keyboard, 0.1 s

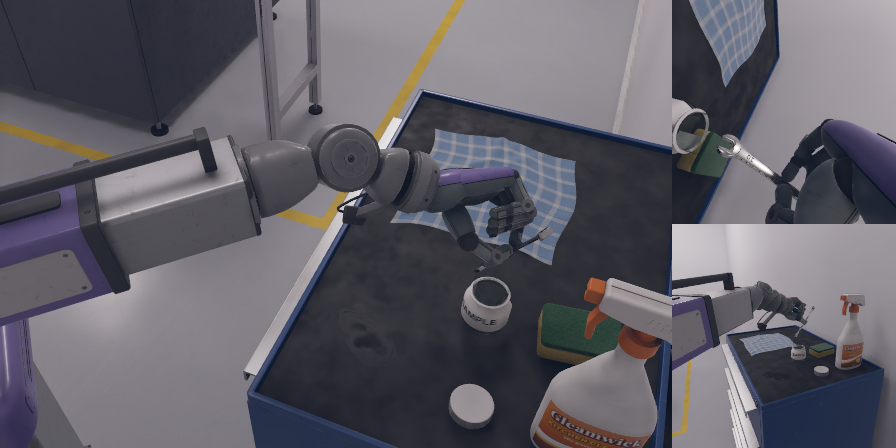R 205 550 484, 62 53 -58, 71 -5 70, 0, tips 18 37 103, 19 56 103, 7 33 75, -8 29 68, -17 31 60. Camera 712, 0 72 69, 100 0 0

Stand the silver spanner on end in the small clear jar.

> d3 f2 w2 k1 q1 l1
